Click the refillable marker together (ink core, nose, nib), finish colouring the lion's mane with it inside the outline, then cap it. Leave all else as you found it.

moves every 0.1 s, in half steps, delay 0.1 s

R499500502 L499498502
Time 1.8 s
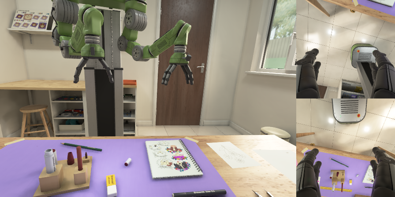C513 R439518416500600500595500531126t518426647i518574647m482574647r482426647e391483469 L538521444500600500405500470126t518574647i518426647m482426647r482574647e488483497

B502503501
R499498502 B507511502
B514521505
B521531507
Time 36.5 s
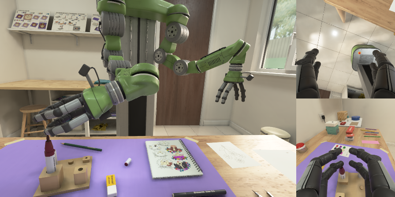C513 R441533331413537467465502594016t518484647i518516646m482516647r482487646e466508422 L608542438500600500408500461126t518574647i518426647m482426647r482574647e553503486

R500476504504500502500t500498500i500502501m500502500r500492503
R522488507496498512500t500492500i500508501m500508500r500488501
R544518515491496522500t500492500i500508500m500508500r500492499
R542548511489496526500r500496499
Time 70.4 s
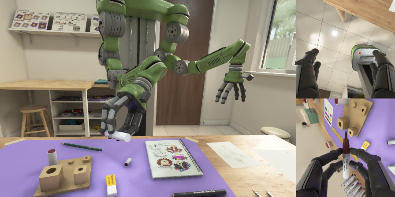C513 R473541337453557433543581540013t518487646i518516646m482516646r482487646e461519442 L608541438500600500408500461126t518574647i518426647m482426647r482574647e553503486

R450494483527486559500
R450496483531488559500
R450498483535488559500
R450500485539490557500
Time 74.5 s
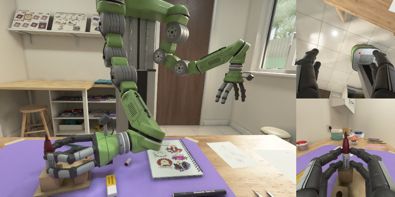C513 R444555328409504459459498591016t519485646i518518647m482517646r482485647e473514413 L608541438500600500408500461126t518574647i518426647m482426647r482574647e553504486

Rt500498500i500502500m500502500r500498500
Rt500494500i500506500m500506500r500493500
Rt500491500i500507500m500507500r500492500
Ri500504500m500505500
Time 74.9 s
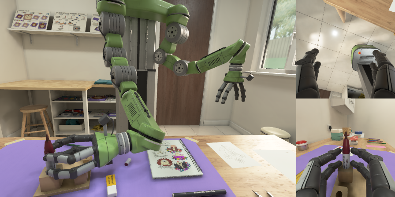C513 R444555327409504459459498591024t519481646i518521647m482521646r482481647e472514413 L608541438500600500408500461126t518574647i518426647m482426647r482574647e553504486

Ri500502500
hold
hold
R518488510
R536480519502500498500i500499500m500499500r500501500
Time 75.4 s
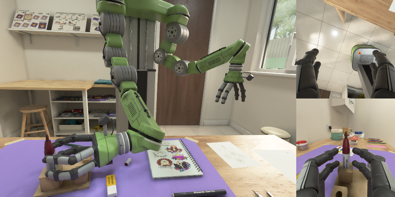C513 R444555328409504459459498591033t518476646i518524647m482524646r482476647e473514414 L608541438500600500408500461126t518574647i518426647m482426647r482574647e553504486

R525472529506496488500m500499500r500501500
R503468536513492476500m500500501r500501500
R481474542515488472500m500501500r500499500
R463482539515488472500r500499500
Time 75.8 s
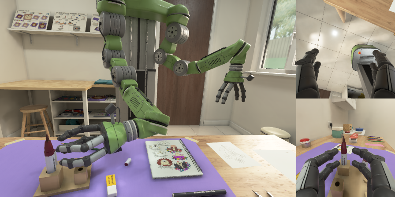C513 R449550334412518456454497589032t518476646i518523647m482524647r482477647e467514429 L608542438500600500408500461126t518574647i518426647m482426647r482574647e553504486

R455492535517490472500i500501500
R451498529517490470500
R449504525515490470500
R450508519515490472500
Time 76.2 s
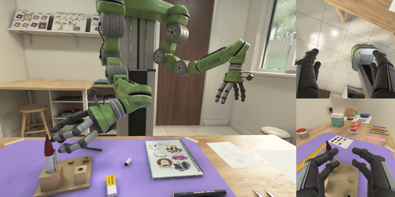C513 R439549341423542452446498584032t518476646i518524647m482524647r482476647e457513443 L608541438500600500408500461126t518574647i518426647m482426647r482574647e553504486

R458510511511490478500
R472510503506494484500m500499500
R486506500504498492500
hold
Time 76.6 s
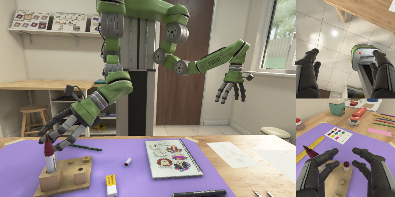C513 R432552342434557451441500581033t518476646i518524647m482524647r482476647e454513447 L608541438500600500408500461126t518574647i518426647m482426647r482574647e553504486

hold
R498500502500500500500
hold
R498502502
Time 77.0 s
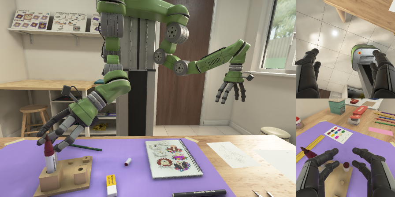C513 R431552342434557452441500581033t518476646i518524647m482524646r482476647e454513447 L608541438500600500408500461126t518574647i518426647m482426647r482574647e553504486

R500518502
R500534502
R498532502
R498522502
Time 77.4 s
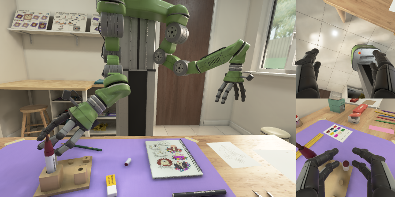C513 R431557342434557452441500581033t518476646i518524647m482524646r482476647e454514447 L608541438500600500408500461126t518574647i518426647m482426647r482574647e553504486

R500510502
hold
hold
Rt500502500i500497500m500498500r500503500
Rt500504500i500495500m500495500r500505500
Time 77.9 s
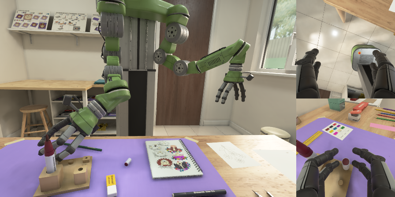C513 R431559343434557452441500581033t518476646i518524647m482524646r482476647e454515447 L608541438500600500408500461126t518574647i518426647m482426647r482574647e553504486

Rr500505500
Rt500504500i500495500m500495500r500505500
Rt500504500i500495500m500495500r500505500
Rt500504500i500495500m500495500r500505500
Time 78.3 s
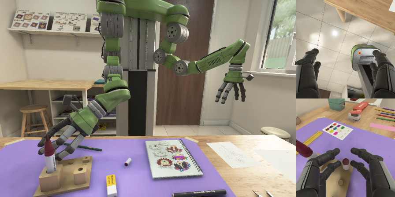C513 R431559342434557452441500581024t519480646i518520647m482519646r482481647e454515447 L608541438500600500408500461126t518574647i518426647m482426647r482574647e553504486

Rt500504500i500495500m500495500r500505500
Rt500504501i500495500m500500499r500500499
Rt500504500i500495500m500500499r500500499
Rt500505500i500495500
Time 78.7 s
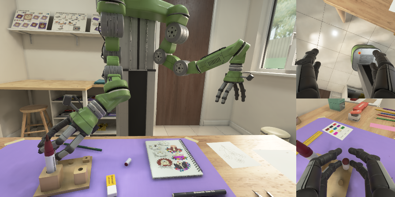C513 R431559343434557452441500581012t519485647i518513647m482517647r482483647e454515447 L608541438500600500408500461126t518574647i518426647m482426647r482574647e553504486

Rt500505500i500495500
Rt500505500i500495500
Rt500505500i500495500
Rt500505500i500496500m500500501
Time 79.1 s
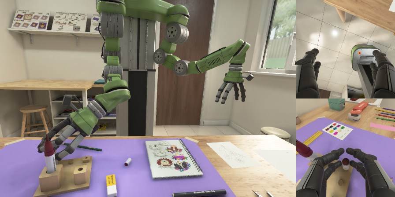C513 R431559343434557452441500581001t519491647i518508647m482518646r482482647e454515447 L608541438500600500408500461126t518574647i518426647m482426647r482574647e553504486

Rt500502499i500496498m500496499r500504499
Rt500504497i500492495m500491497r500509497
Rt500502498i500495497m500495498r500505498
hold
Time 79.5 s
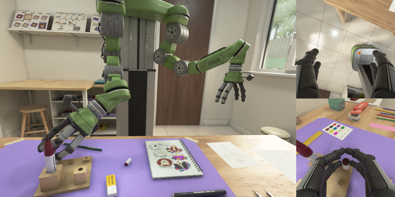C513 R431559343434557452441500581000t519493646i518506646m482517647r482483646e454515447 L608541438500600500408500461126t518574647i518426647m482426647r482574647e553504486

Rt500502499r500504499
hold
hold
R498486502
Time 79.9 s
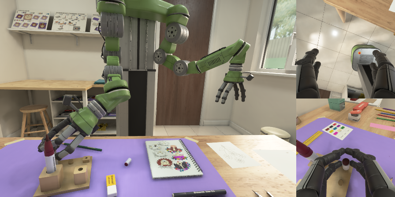C513 R431559343434557452441500581000t519493646i518506646m482517646r482483646e454515447 L608541438500600500408500461126t518574647i518426647m482426647r482574647e553504486

R498472502
R500462500e500482502 Le500502500
R500454500
R500442500
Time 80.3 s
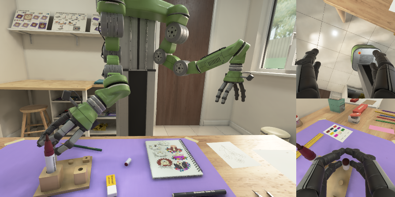C513 R431554342434557451441500581000t519493646i518506646m482517646r482483646e454513447 L608541438500600500408500461126t518574647i518426647m482426647r482574647e553504486

R502426498
R504418492
R506420486e507488478
R511422478500500500500
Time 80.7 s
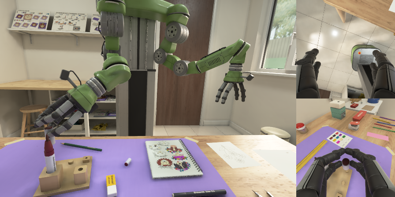C513 R432537341434557451441500581000t519493646i518506646m482517646r482483646e454508445 L608541438500600500408500461126t518574647i518426647m482426647r482574647e553504486

R517430468e513488454
R525446453e519490438 Le498492502
R531466445
R529484451
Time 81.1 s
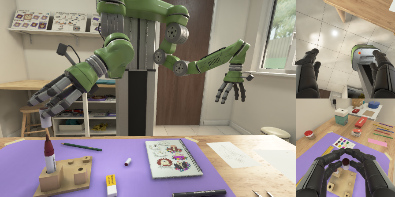C513 R437524332434557452441500581000t519493646i518506646m482517646r482483646e458505433 L608541438500600500408500461126t518574647i518426647m482426647r482574647e553503486

R521502464
R508504482
hold
hold
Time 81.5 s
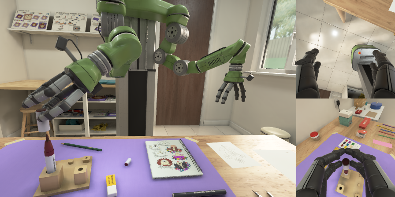C513 R441524325434557452441500581000t519493646i518506646m482517646r482483646e460504428 L608541438500600500408500461126t518574647i518426647m482426647r482574647e553503486

hold
hold
R500500500t500502499i500497499
hold
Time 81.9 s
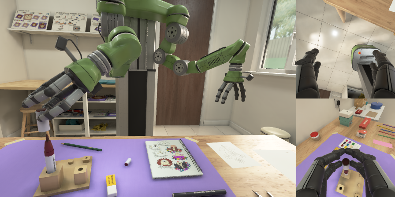C513 R440524326434557451441500581000t519493646i518506646m482517646r482483646e460504428 L608541438500600500408500461126t518574647i518426647m482426647r482574647e553503486

R502504504
R504508506
R502524506i500496498
R500540504
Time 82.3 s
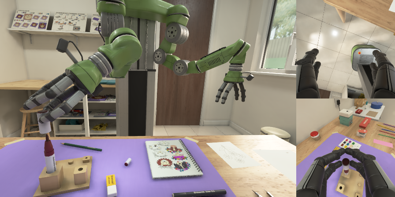C513 R441525326434557451441500581000t519493646i518506646m482517646r482483646e460505429 L608541438500600500408500461126t518574647i518426647m482426647r482574647e553503486

R500542502
R500530500
R500516500
R500506502
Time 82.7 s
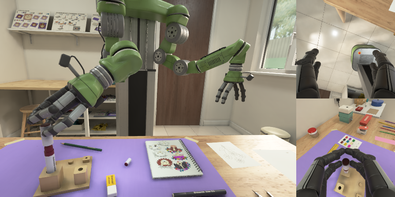C513 R441533326434557451441500581000t519492646i518505646m482517646r482483646e460508430 L608541438500600500408500461126t518574647i518426647m482426647r482574647e553503486

hold
hold
hold
R498506502
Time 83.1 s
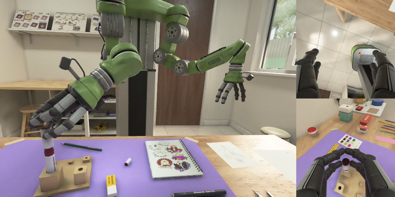C513 R441534326434557451441500581000t519492646i518505646m482517646r482483646e460508430 L608541438500600500408500461126t518574647i518426647m482426647r482574647e553503486

R498514502i500497499
Rt500498500i500502500m500498499r500502499
R500502502t500490501i500511501m500502500r500497500
Rt500486500i500516500m500505500r500494500
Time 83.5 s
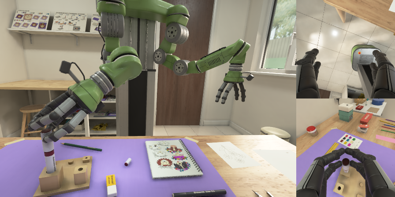C513 R441536326434557451441500581002t519489646i518508646m482517646r482483646e460508430 L608541438500600500408500461126t518574647i518426647m482426647r482574647e553503486

Rt500488500m500506500
Ri500509500m500504500
hold
hold
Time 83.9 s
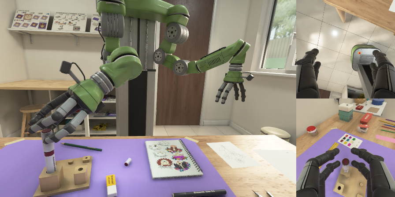C513 R441536326434557451441500581028t518478646i518522646m482522646r482478646e460508430 L608541438500600500408500461126t518574647i518426647m482426647r482574647e553503486

R498496500498500502500
R502478502492500510500
R504464506486500520500
R500470516483500524500
R493484524483500522500
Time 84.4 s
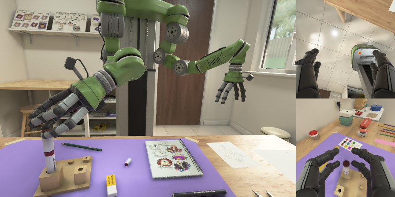C513 R442531326430549448441500580029t519478646i518522646m482522646r482477646e460509431 L608541438500600500408500461126t518574647i518426647m482426647r482574647e553503486

R489494528490500514500
R489502526
R492506514
R496508504
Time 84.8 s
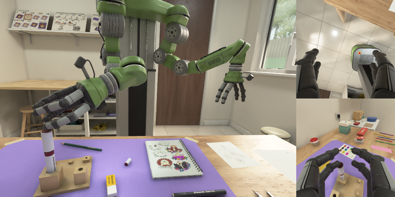C513 R440529332426538445440500580029t519478646i518522646m482522646r482477646e459512438 L608541438500600500408500461126t518574647i518426647m482426647r482574647e553503486

R500514502
R500516502
R498522502
R498526502r500499501
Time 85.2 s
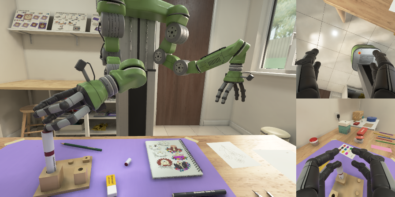C513 R440531332425537444440501580029t519478646i518522646m482522646r482478646e459513438 L608541438500600500408500461126t518574647i518426647m482426647r482574647e553503486

R498526504
Rr500498502
Rr500497502
hold
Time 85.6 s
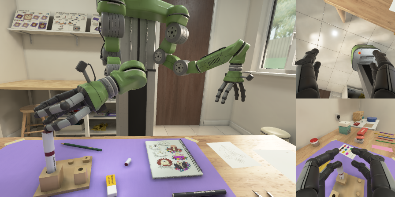C513 R440531332426536444440502580029t519478646i518522646m482522646r482479646e459513438 L608541438500600500408500461126t518574647i518426647m482426647r482574647e553503486

R496520502
R496498502r500496502
R500472506t500497500i500504500m500503500r500492502
R518454520t500491500i500509500m500509500r500486501
R537452541t500487500i500513500m500513500r500487499
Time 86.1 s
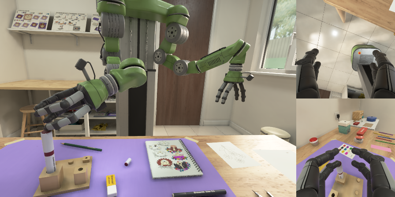C513 R441527333426538445440500580032t518476646i518524646m482524646r482474648e459511439 L608542437500600500408500461126t518574647i518426647m482426647r482574647e553503486

R551466555t500490500r500492499
R557480557m500506500r500497499
R549490547
R533496531
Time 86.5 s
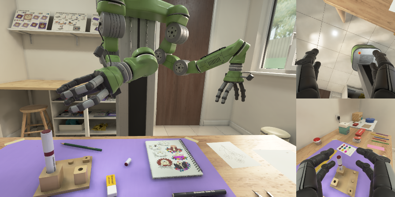C513 R452521344426538444440500580054t518465646i518535646m482535646r482464647e459510444 L608541438500600500408500461126t518574647i518426647m482426647r482574647e553503486

R518500516
hold
hold
hold
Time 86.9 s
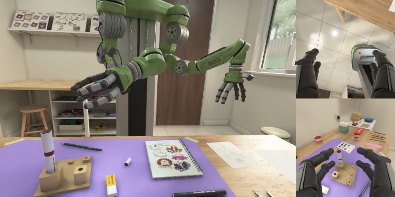C513 R455521347426538445440500580055t518464646i518535646m482535646r482464647e460509445 L608541438500600500408500461126t518574647i518426647m482426647r482574647e553503486

hold
hold
hold
hold
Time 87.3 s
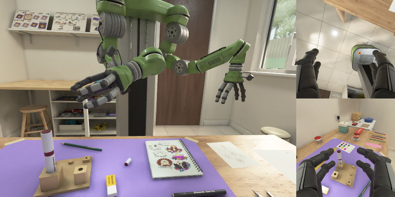C513 R455521347425538445441500580055t518464646i518535646m482535646r482464647e460509445 L608541438500600500408500461126t518574647i518426647m482426647r482574647e553503486

hold
hold
hold
hold
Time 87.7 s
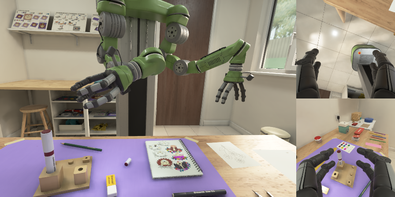C513 R455521347425538445441500580055t518464646i518535646m482535646r482464647e460509445 L608541438500600500408500461126t518574647i518426647m482426647r482574647e553503486

done
